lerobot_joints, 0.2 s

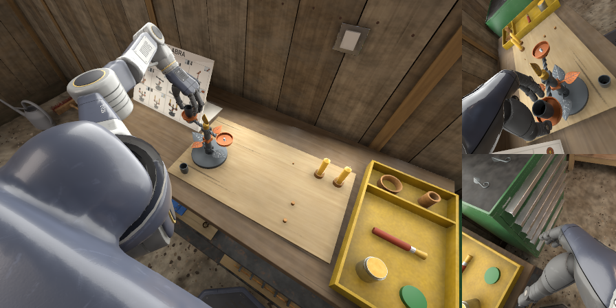R joints 83 5 -8 131 36 -110 35, 288 -405 205, 51 47 -72, 33 -88 -34, 96, tips 15 -12 123, 21 106 124, 4 106 125, -13 107 122, -28 104 102. L joints 65 83 -83 24 114 -103 -114, 442 557 194, -1 0 -100, -24 97 0, 42, tips 14 -18 125, 23 -75 126, 6 -75 125, -10 -40 64, -22 -39 57. Torso joints 654. Base. Head 41 51. Camera 90 51 689, 47 41 -78, 66 -75 0
{"right_j1.pos": 82.6, "right_j2.pos": 5.3, "right_j3.pos": -7.9, "right_j4.pos": 130.8, "right_j5.pos": 36.0, "right_j6.pos": -110.2, "right_j7.pos": 35.2, "right_grip.pos": 100, "right_thumb_x.pos": 14.9, "right_thumb_y.pos": -12.0, "right_thumb_z.pos": 123.1, "right_index_x.pos": 21.1, "right_index_y.pos": 105.6, "right_index_z.pos": 124.2, "right_middle_x.pos": 3.9, "right_middle_y.pos": 106.3, "right_middle_z.pos": 125.3, "right_ring_x.pos": -12.6, "right_ring_y.pos": 106.7, "right_ring_z.pos": 121.6, "right_little_x.pos": -28.2, "right_little_y.pos": 104.4, "right_little_z.pos": 102.2, "left_j1.pos": 64.5, "left_j2.pos": 83.3, "left_j3.pos": -83.3, "left_j4.pos": 23.5, "left_j5.pos": 114.4, "left_j6.pos": -103.3, "left_j7.pos": -114.4, "left_grip.pos": 44, "left_thumb_x.pos": 14.4, "left_thumb_y.pos": -18.3, "left_thumb_z.pos": 124.6, "left_index_x.pos": 23.5, "left_index_y.pos": -75.5, "left_index_z.pos": 125.8, "left_middle_x.pos": 6.0, "left_middle_y.pos": -75.5, "left_middle_z.pos": 125.3, "left_ring_x.pos": -10.0, "left_ring_y.pos": -40.4, "left_ring_z.pos": 64.1, "left_little_x.pos": -21.9, "left_little_y.pos": -39.2, "left_little_z.pos": 57.4, "t1.pos": 654.4, "forward.pos": 0.0, "left.pos": 0.0, "turn_left.pos": 0.0, "pan.pos": 41.0, "tilt.pos": 51.5}

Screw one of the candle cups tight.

{"right_j1.pos": 82.7, "right_j2.pos": 5.0, "right_j3.pos": -7.8, "right_j4.pos": 130.7, "right_j5.pos": 36.0, "right_j6.pos": -110.0, "right_j7.pos": 34.9, "right_grip.pos": 100, "right_thumb_x.pos": 14.9, "right_thumb_y.pos": -12.0, "right_thumb_z.pos": 123.1, "right_index_x.pos": 21.1, "right_index_y.pos": 105.6, "right_index_z.pos": 124.3, "right_middle_x.pos": 3.9, "right_middle_y.pos": 106.3, "right_middle_z.pos": 125.3, "right_ring_x.pos": -12.6, "right_ring_y.pos": 106.7, "right_ring_z.pos": 121.6, "right_little_x.pos": -28.2, "right_little_y.pos": 104.3, "right_little_z.pos": 102.2, "left_j1.pos": 69.9, "left_j2.pos": 82.6, "left_j3.pos": -84.0, "left_j4.pos": 31.9, "left_j5.pos": 116.5, "left_j6.pos": -97.0, "left_j7.pos": -105.2, "left_grip.pos": 44, "left_thumb_x.pos": 14.5, "left_thumb_y.pos": -18.4, "left_thumb_z.pos": 124.6, "left_index_x.pos": 23.4, "left_index_y.pos": -75.7, "left_index_z.pos": 125.9, "left_middle_x.pos": 6.0, "left_middle_y.pos": -75.5, "left_middle_z.pos": 125.2, "left_ring_x.pos": -10.1, "left_ring_y.pos": -40.5, "left_ring_z.pos": 65.4, "left_little_x.pos": -20.9, "left_little_y.pos": -39.3, "left_little_z.pos": 58.9, "t1.pos": 655.8, "forward.pos": 0.0, "left.pos": 0.0, "turn_left.pos": 0.0, "pan.pos": 40.9, "tilt.pos": 51.5}
